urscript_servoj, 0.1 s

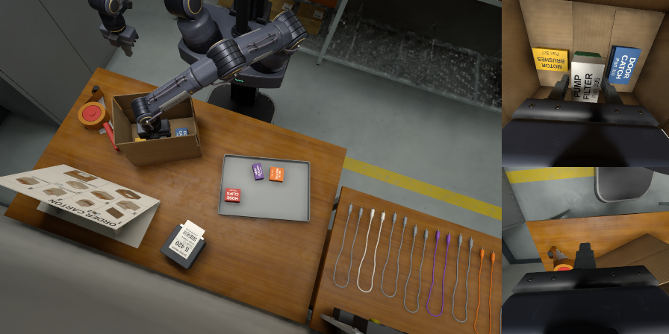R joints 14 -5 -8 126 -24 53 -9, 282 -351 1022, 1 0 -100, 0 100 0, 0. L joints -31 79 11 52 -30 65 78, 528 -152 879, 0 0 -100, -46 89 0, 61. Torso joints 564. Base. Camera 888 269 1937, -33 -4 -94, -30 95 6
servoj([0.2504, -0.0824, -0.1459, 2.2034, -0.4237, 0.9172, -0.1589]) # right
rq_move(255) # right
servoj([-0.5326, 1.3709, 0.1843, 0.9103, -0.5275, 1.1289, 1.3566]) # left
rq_move(113) # left
set_torso([0.564])
set_base([0.000, 0.000, 0.0000])

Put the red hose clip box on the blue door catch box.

servoj([0.2501, -0.0823, -0.1454, 2.2036, -0.4239, 0.9177, -0.1580]) # right
servoj([-0.5308, 1.3659, 0.1836, 0.9199, -0.5279, 1.1245, 1.3578]) # left
